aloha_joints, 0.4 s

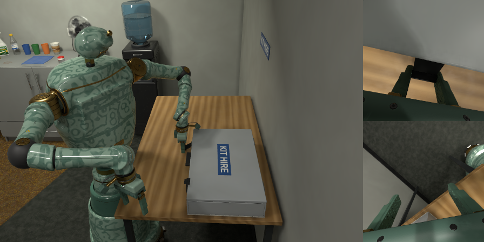R joints 97 46 -102 97 -122 88 -64, 519 -241 215, 14 1 -99, -99 0 -14, 90. L joints 41 71 -79 124 74 -80 116, 287 315 33, 1 0 -100, 56 -83 0, 40. Torso joints 389. Base. Camera 1133 -684 997, -55 65 -52, 78 63 -5
[0.718, 1.231, -1.380, 2.157, 1.292, -1.392, 2.026, 0.36, 1.698, 0.796, -1.783, 1.691, -2.123, 1.541, -1.109, 0.82, 0.389, 0.000, 0.000, 0.000]

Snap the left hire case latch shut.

[0.747, 1.273, -1.363, 2.229, 1.347, -1.444, 2.056, 0.34, 1.698, 0.795, -1.783, 1.693, -2.124, 1.542, -1.107, 0.82, 0.389, 0.000, 0.000, 0.000]
